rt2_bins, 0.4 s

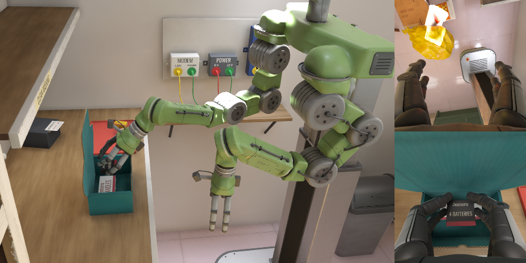R 673 9 129, 68 0 -73, -1 -100 0, 25, tips 18 -21 145, 18 20 145, -18 35 147, -18 -34 147. L 330 202 64, 4 -3 -100, -20 -98 2, 126, tips 18 74 147, 18 -74 147, -18 -74 147, -18 74 147. Base. Camera 577 1055 851, -17 -85 -50, -99 16 5

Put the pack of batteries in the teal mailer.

0 131 128 115 128 128 128 206 128 128 128 128 128 128 128 128 128 128 128 128 128 128 128 128 128 128 0 128 128 128 128 128 128 128 128 128 128 128 128 128 128 128
